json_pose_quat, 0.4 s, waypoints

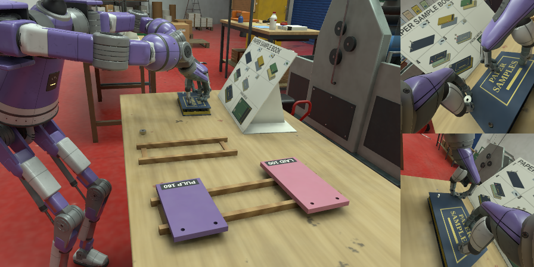R 502 223 45, 0 0 -100, 41 91 0, 44, tips 15 18 124, 21 75 125, 4 77 125, -12 78 122. L 472 354 47, -2 0 -100, -100 -7 2, 13, tips 16 -33 124, 23 -60 125, 6 -61 124, -10 -42 57. Base. Camera 846 -886 419, -25 88 -41, 96 29 3
{"right": {"position": [0.502, 0.223, 0.045], "rotation": [0.001, 0.209, 0.978, -0.002], "gripper": 0.044, "thumb": [0.015, 0.018, 0.124], "index": [0.021, 0.075, 0.125], "middle": [0.004, 0.077, 0.125], "ring": [-0.012, 0.078, 0.122]}, "left": {"position": [0.472, 0.354, 0.047], "rotation": [0.005, 0.732, -0.682, -0.005], "gripper": 0.013, "thumb": [0.016, -0.033, 0.124], "index": [0.023, -0.060, 0.125], "middle": [0.006, -0.061, 0.124], "ring": [-0.010, -0.042, 0.057]}, "base": [0.000, 0.000, 0.000]}

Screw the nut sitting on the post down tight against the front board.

{"right": {"position": [0.503, 0.222, 0.040], "gripper": 0.043, "thumb": [0.014, 0.019, 0.124], "index": [0.021, 0.076, 0.125], "ring": [-0.012, 0.077, 0.122]}, "left": {"position": [0.473, 0.355, 0.047], "rotation": [0.005, 0.476, -0.879, -0.002], "gripper": 0.001, "thumb": [0.016, -0.051, 0.117], "index": [0.022, -0.051, 0.122], "middle": [0.005, -0.054, 0.121], "ring": [-0.010, -0.042, 0.056]}}
